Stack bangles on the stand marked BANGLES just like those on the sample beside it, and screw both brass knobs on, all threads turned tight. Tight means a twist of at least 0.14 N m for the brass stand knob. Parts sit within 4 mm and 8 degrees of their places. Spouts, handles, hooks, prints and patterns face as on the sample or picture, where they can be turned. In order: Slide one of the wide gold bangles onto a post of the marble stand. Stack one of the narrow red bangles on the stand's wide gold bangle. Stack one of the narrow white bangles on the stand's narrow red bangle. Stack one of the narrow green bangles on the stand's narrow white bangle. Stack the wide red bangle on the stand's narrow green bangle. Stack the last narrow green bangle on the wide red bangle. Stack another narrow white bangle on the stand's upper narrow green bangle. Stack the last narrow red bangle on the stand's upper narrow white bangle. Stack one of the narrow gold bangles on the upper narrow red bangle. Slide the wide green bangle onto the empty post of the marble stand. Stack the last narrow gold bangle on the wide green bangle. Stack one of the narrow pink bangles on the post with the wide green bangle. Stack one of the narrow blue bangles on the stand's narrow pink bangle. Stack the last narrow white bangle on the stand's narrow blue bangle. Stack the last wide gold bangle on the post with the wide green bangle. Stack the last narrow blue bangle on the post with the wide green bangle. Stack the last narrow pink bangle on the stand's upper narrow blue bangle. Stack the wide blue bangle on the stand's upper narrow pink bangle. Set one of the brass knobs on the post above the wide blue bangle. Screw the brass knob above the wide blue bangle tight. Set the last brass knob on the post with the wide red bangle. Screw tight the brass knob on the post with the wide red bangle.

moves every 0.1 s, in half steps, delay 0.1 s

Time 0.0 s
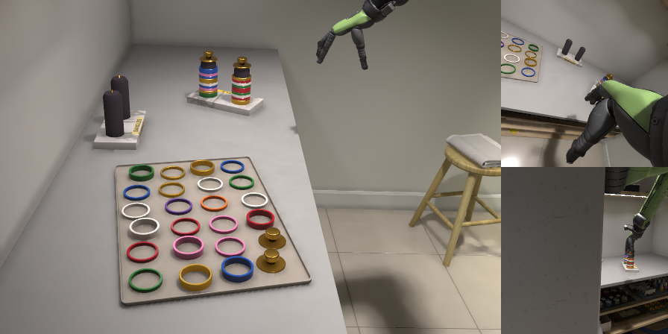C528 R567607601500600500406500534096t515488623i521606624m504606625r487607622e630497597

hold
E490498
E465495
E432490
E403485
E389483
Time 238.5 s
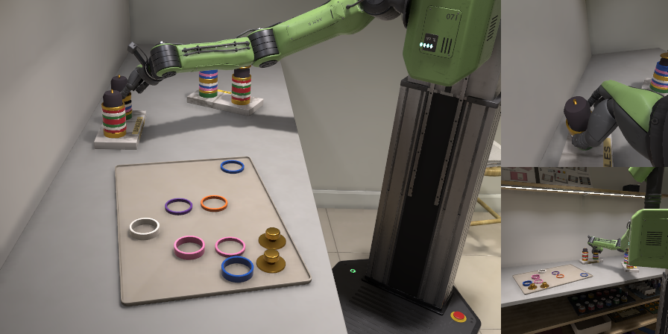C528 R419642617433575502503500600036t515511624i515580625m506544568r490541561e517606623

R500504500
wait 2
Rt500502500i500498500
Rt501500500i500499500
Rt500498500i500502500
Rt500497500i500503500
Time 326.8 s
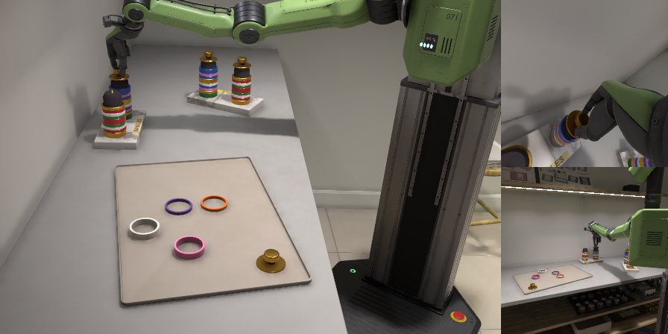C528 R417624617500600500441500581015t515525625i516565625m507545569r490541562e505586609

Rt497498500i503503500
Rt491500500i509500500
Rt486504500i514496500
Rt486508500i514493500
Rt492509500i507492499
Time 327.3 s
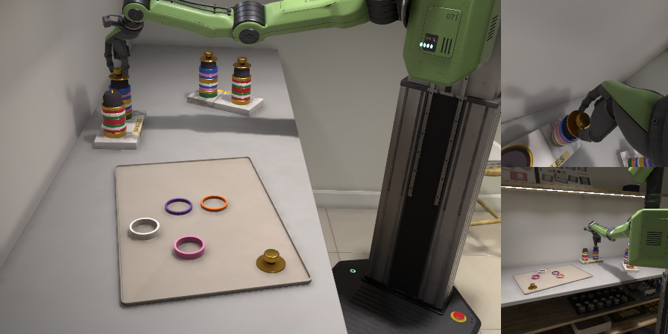C528 R417624617500600500441500581018t506524624i525568626m507545569r490541562e505586609

Rt503512500i498489498
Rt511516498i492484495
Rt513517497i491484494
R500500500t515511499i493487496
Rt516511498i493487495
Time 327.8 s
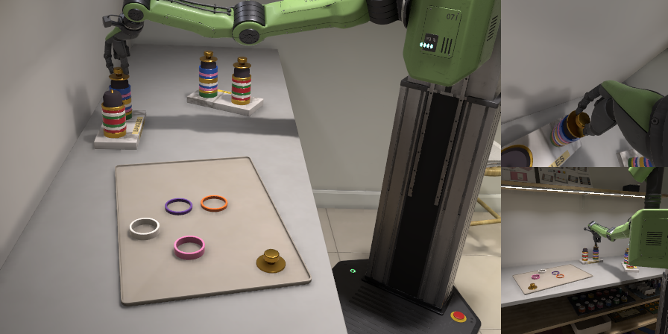C528 R417624616500600500441500581004t500533624i529559625m507545569r490541562e505586609

Rt516512497i493487494
Rt515514496i492486494
Rt515516495
Rt514518494i494485493
Rt513519494i496484494
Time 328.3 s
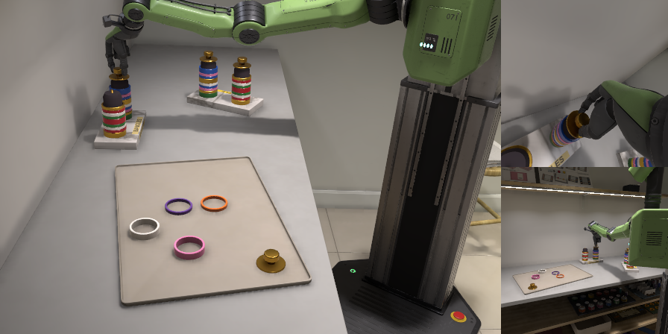C528 R417623617500600500441500581012t508527625i522563626m507545569r490541562e505586609

Ri497483494
hold
Rt502499499i497503500
Rt501496499i498505500
Rt499497499i500505500
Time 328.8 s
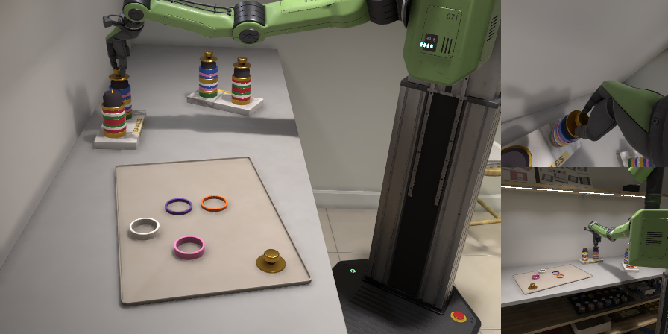C528 R417624617500600500441500581016t515525625i516566626m507545569r490541562e505586609

Rt494499500i506502500
Rt487503500i512498500
Rt485507500i515494500
Rt489508500i510492500
Rt499510500i502490499
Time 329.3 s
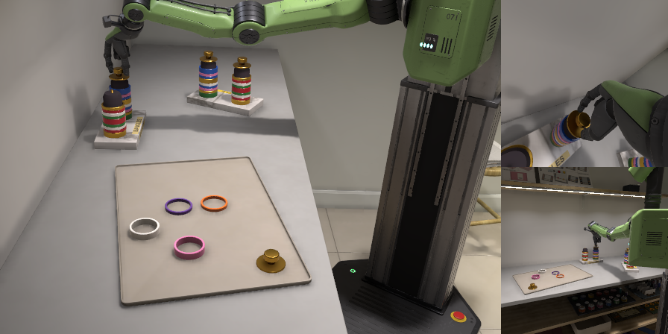C528 R417624617500600500441500581014t500527624i530566626m507545569r490541562e505586609

Rt508514499i494486496
Rt513517497i491483494
Rt516512499i493487496
Rt515511498i493487495
Rt515512498
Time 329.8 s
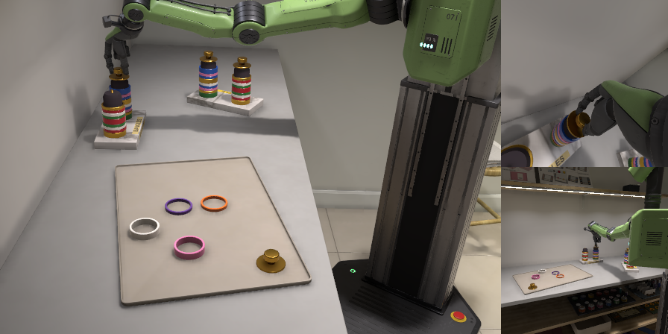C528 R417624617500600500441500581006t502532625i529560626m507545569r490541562e505586609

Rt515514496i493486493
Rt515516495i493486493
Ri493485493
Rt514518494i494484494
hold
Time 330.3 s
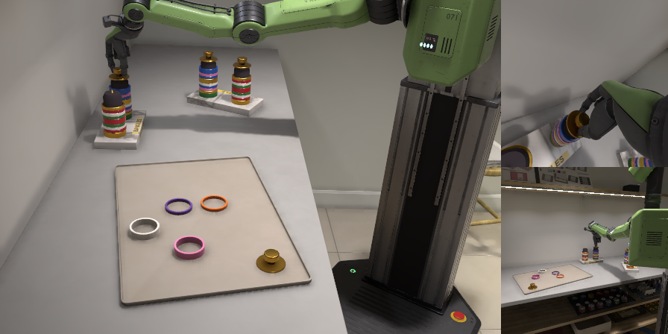C528 R417624617500600500441500581012t509527625i521564625m507545569r490541562e505586609

Ri498483494
Rt503500499i497501500
Rt502497499i498504500
Rt501497499i500505500
Rt496498500i504503500
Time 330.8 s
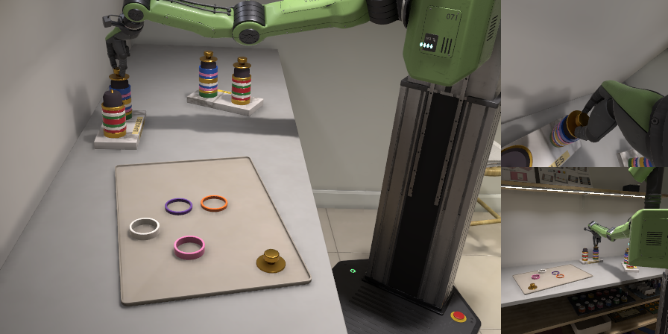C528 R417624617500600500441500581018t515524624i515568625m507545569r490541562e505586609

Rt489501500i510500500
Rt485505500i514495500
Rt486508500i512493500
Rt494509500i505491499
Rt505513499i497488497
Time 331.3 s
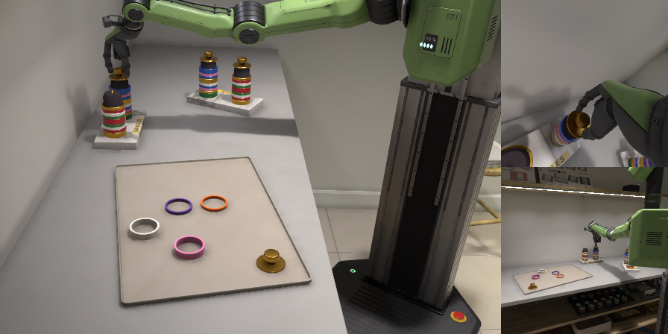C528 R417624617500600500441500581012t498528624i531564626m507545569r490541562e505586609

Rt513517498i492484495
Rt516512499i492487496
R500500500
Rt515512498i493487495
Rt514513496
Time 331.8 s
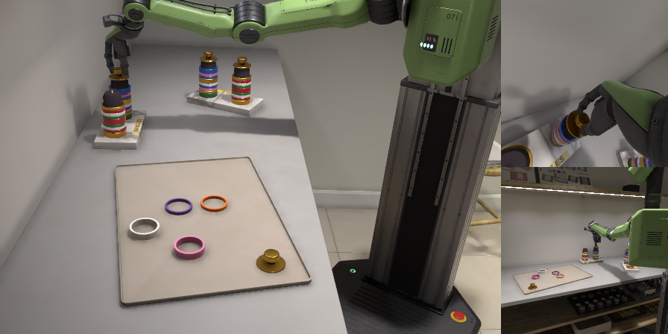C528 R417623617500600500441500581007t503531625i528561626m507545569r490541562e505586609

Rt514515496i493486494
Rt514516495
Rt514518494i494485493
Rt513519494i495484494
hold
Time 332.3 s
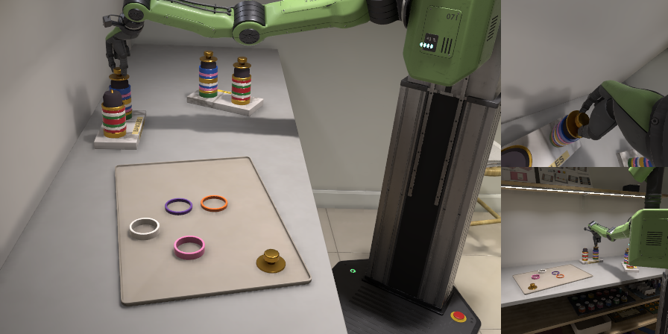C528 R417624617500600500441500581013t510527625i520564625m507545569r490541562e505586609

Rt504501499i496501500
Rt502499499i499503500
Rt501497499i500505500
Rt499498500i502503500
Rt492499500i507501500
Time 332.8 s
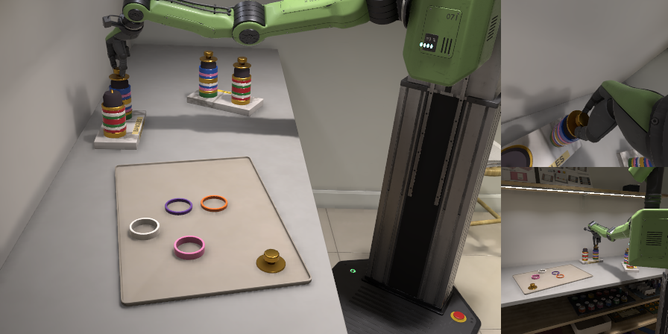C528 R417624617500600500441500581019t515524624i515569626m507545569r490541562e505586609

Rt486503500i513497500
Rt485507500i515493500
Rt491509500i509492500
Rt501512499i500489498
Rt510516499i493485496
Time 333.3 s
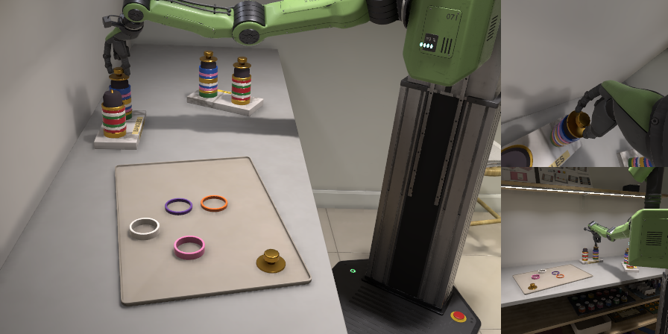C528 R417624617500600500441500581008t498530625i532562626m507545569r490541562e505586609

Rt513517497i491483494
Rt515511499i492487496
Rt515511498i492487495
Rt516512497i493487494
Rt515514496i494486493
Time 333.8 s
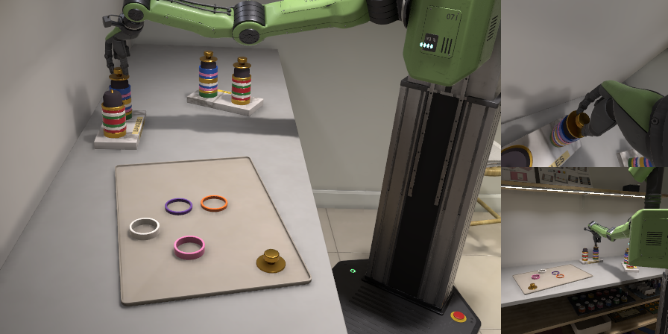C528 R417624617500600500441500581008t503530625i527561626m507545569r490541562e505586609

Rt515516495i494486493
Ri494485494
Rt513519494i494484494
Rt512520494
hold
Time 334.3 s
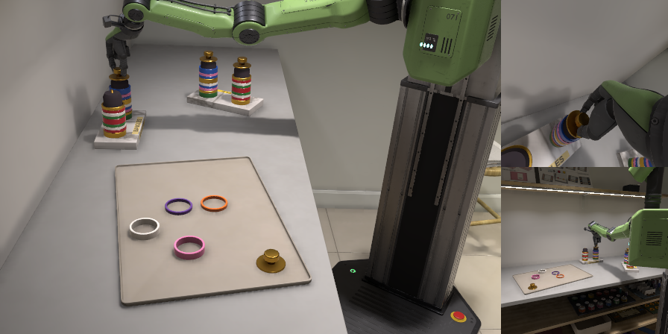C528 R417624617500600500441500581014t512526625i518564625m507545569r490541562e505586609

Rt503500499i498502500
Rt501497499i499505500
Rt500497499i500505500
Rt495499500i505502500
Rt488502500i511498500
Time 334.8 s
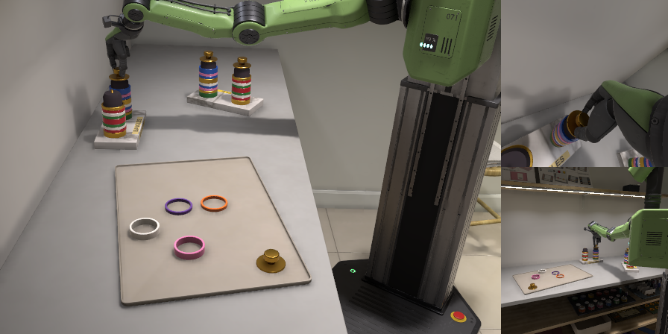C528 R417624617500600500441500581019t515523624i516570625m507545569r490541562e505586609

Rt484506500i514494500
Rt487507500i512493500
Rt497510500i504491499
Rt507514499i495487497
Rt513517498i491483495
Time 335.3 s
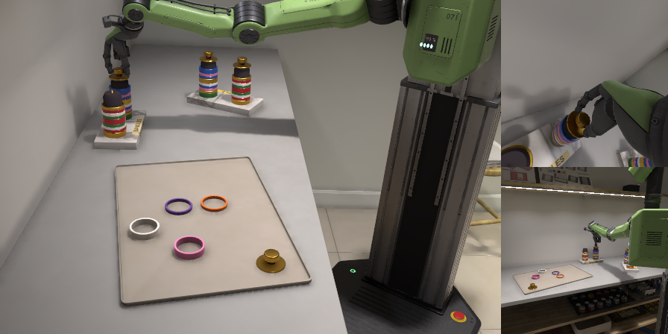C528 R417624617500600500441500581006t499532625i531560625m507545569r490541562e505586609

Rt515512499i492487496
Rt515511498i493487495
Rt515512497i493487494
Rt515514497i493486494
Rt515515496i493486494
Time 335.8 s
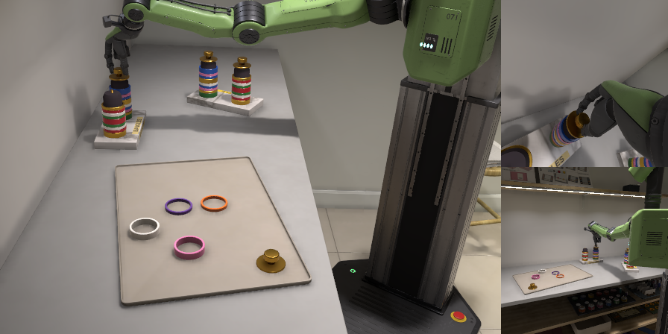C528 R417624617500600500441500581008t503530625i527561626m507545569r490541562e505586609

Rt515517495i494485494
Rt514518494i494484494
Ri495483493
Rt510521493
Rt502501499i497501500
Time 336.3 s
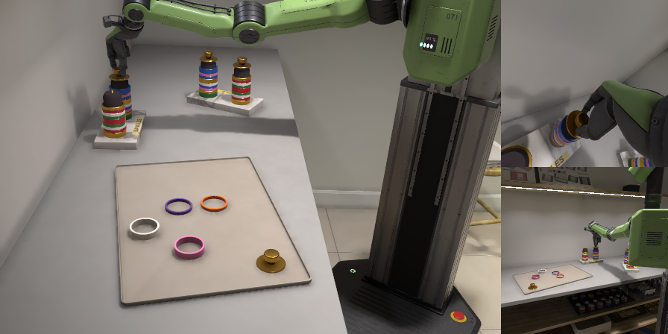C528 R417624617500600500441500581014t514526625i516564625m507545569r490541562e505586609

Rt500498499i499504500
Rt500497499i500505500
Rt497498500i503503500
Rt491500500i509500500
Rt486504500i514496500
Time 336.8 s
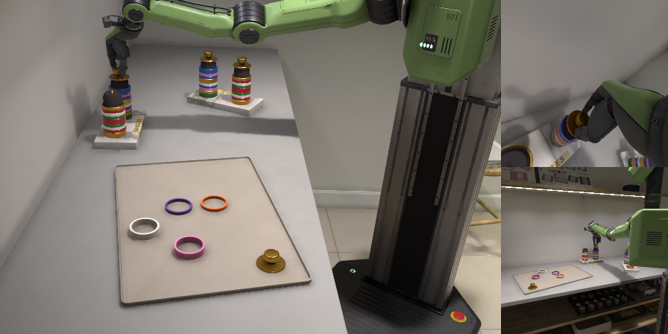C528 R417624617500600500441500581020t513523624i517570626m507545569r490541562e505586609

Rt486508500i514493500
Rt492509500i507492499
Rt503512500i498489498
Rt511516498i492484495
Rt513517497i491484494
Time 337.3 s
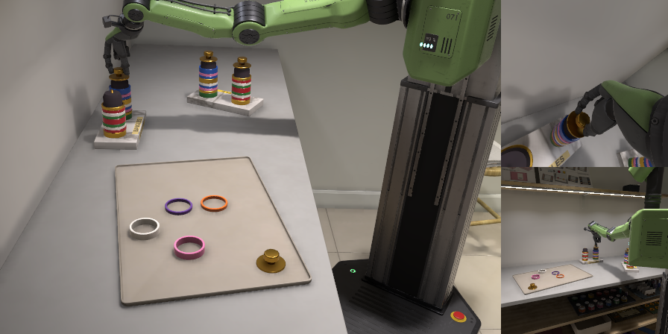C528 R417624617500600500441500581005t499532625i531560625m507545569r490541562e505586609

Rt516511498i493487495
Rt516511498
Rt516512497i493487495
Rt515515496i493487494
Rt515516495i493486494
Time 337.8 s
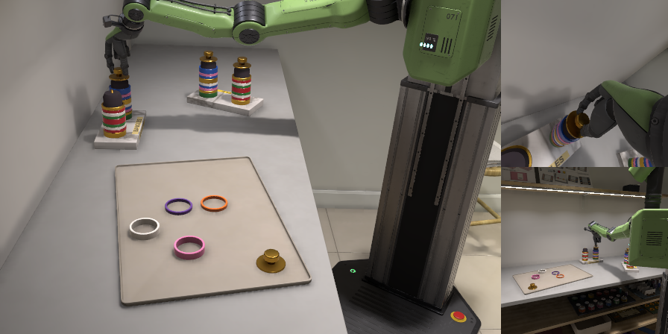C528 R417624617500600500441500581009t505529625i526561625m507545569r490541562e505586609

Rt514518494i494485493
Rt513519494i495484494
Ri497483494
Rt509521493
Rt502499499i498503500
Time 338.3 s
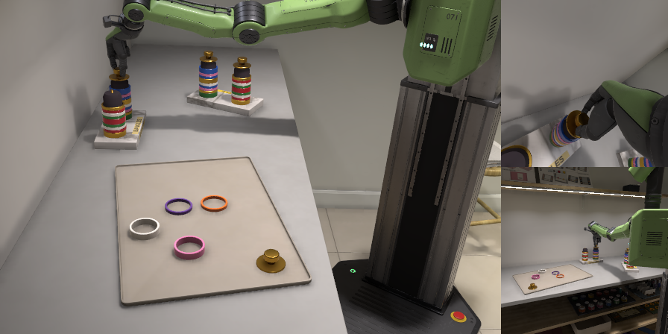C528 R417624617500600500441500581014t514526625i516564625m507545569r490541562e505586609

Rt501496499i499505500
Rt499497500i501505500
Rt493499500i506502500
Rt487503500i512498500
Rt484507500i514494500
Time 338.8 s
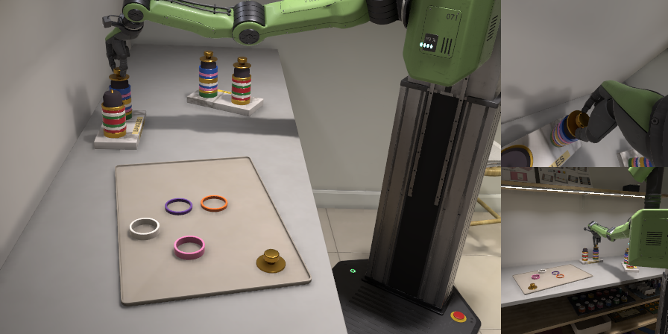C528 R417624617500600500441500581020t511523624i520569625m507545569r490541562e505586609

Rt489508500i510492500
Rt499511500i502490499
Rt509515499i494486497
Rt513517497i491483494
R500500500t516511498i493487495
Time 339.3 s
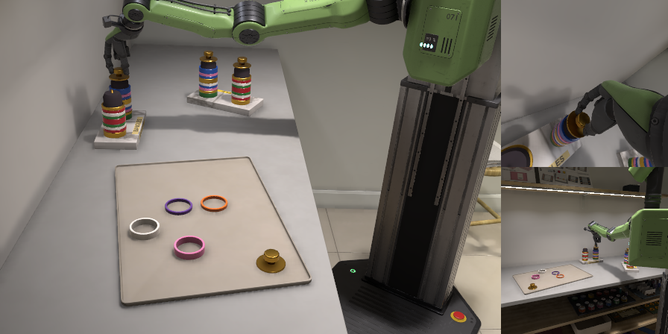C528 R417624617500600500441500581004t500533625i530559625m507545569r490541562e505586609

Ri493487495
Rt516512498
Rt515514497i493487494
Rt515516495i493486493
Ri493485493
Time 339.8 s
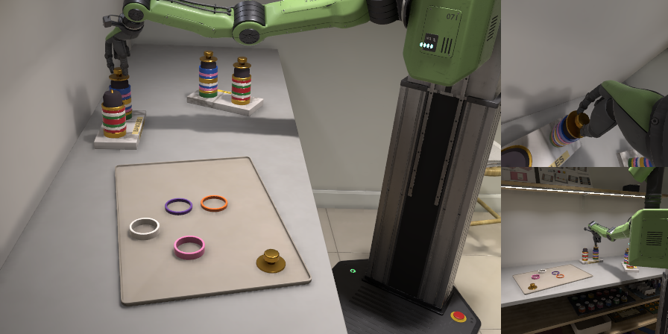C528 R417624617500600500441500581010t505529625i526561626m507545569r490541562e505586609

Rt514518494i494484494
Ri496484494
Rt511521493i498483494
Rt503501499i497502500
Rt501498499i498505500
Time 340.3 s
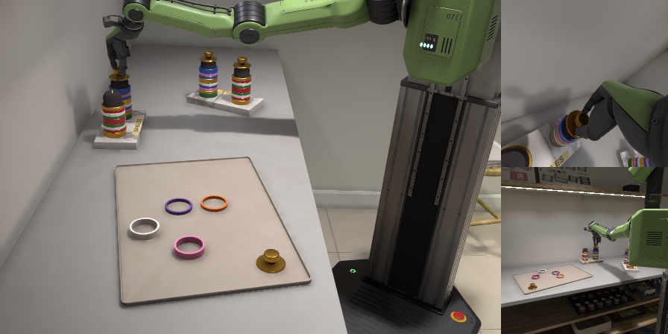C528 R417624617500600500441500581014t515526625i516565625m507545569r490541562e505586609

Rt500497499i499505500
Rt496498500i504503500
Rt490501500i510499500
Rt485505500i514495500
Rt486508500i513493500
